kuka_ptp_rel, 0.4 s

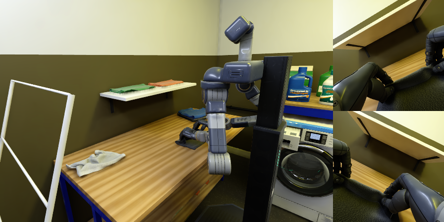R joints -13 -38 -2 114 56 2 -44, 383 -112 840, 60 27 -75, 78 0 63, 5, tips 18 32 125, 21 52 126, 3 52 128, -13 51 122, -28 51 110. L joints -52 -25 -6 108 -82 -52 101, 374 31 838, 63 -18 -75, -77 -10 -63, 3, tips 16 -35 124, 21 -53 126, 4 -53 127, -13 -50 122, -28 -51 110. Torso joints 580. Base. Camera -273 947 1354, 63 -72 -28, -76 -65 -3

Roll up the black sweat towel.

R: PTP_REL {A1 10.11, A2 -2.97, A3 -3.89, A4 4.77, A5 -7.67, A6 -9.47, A7 3.20}
R: GRIP(53.1)
R: SET_thumb({thumb_x -2.4, thumb_y -37.4, thumb_z 5.5})
R: SET_index({index_x 0.9, index_y 36.2, index_z 1.5})
R: SET_middle({middle_x 0.3, middle_y 30.5, middle_z 0.3})
R: SET_ring({ring_x 1.7, ring_y 23.6, ring_z -2.2})
R: SET_little({little_x 1.2, little_y 21.8, little_z -0.2})
L: PTP_REL {A1 0.52, A2 -1.08, A3 -2.09, A4 4.40, A5 6.32, A6 -1.66, A7 -6.32}
L: GRIP(52.7)
L: SET_thumb({thumb_x -1.7, thumb_y 38.5, thumb_z 5.4})
L: SET_index({index_x 0.9, index_y -36.3, index_z 1.4})
L: SET_middle({middle_x 0.6, middle_y -31.1, middle_z 0.5})
L: SET_ring({ring_x 1.6, ring_y -23.6, ring_z -1.0})
L: SET_little({little_x 0.3, little_y -21.3, little_z -0.2})
